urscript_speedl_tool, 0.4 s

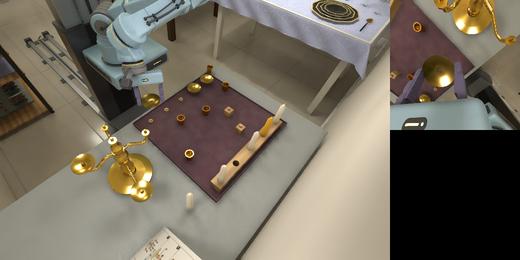R -159 491 455, 9 90 -42, -98 0 -21, 60. Camera 684, 2 82 58, 100 -2 0

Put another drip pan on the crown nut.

speedl(in_tool([0.200, 0.137, -0.015, 0.02, 0.00, -0.05]), a=5)
rq_move(78)
